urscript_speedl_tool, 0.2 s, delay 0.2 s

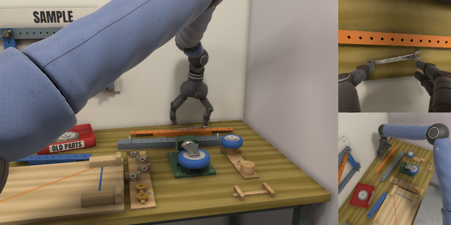R 78 399 1157, -11 98 13, -99 -10 -6, 106, tips 0 -65 176, 15 63 178, -15 63 178. Base. Camera 434, -1 30 95, 100 2 0

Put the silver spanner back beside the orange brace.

speedl(in_tool([-0.013, 0.119, 0.018, 0.02, 0.01, -0.10]), a=5)
rq_move(77)
set_thumb([0.000, 0.000, 0.000])
set_index([0.000, 0.000, 0.000])
set_middle([0.000, 0.000, 0.000])
set_base([0.000, 0.000, 0.00])
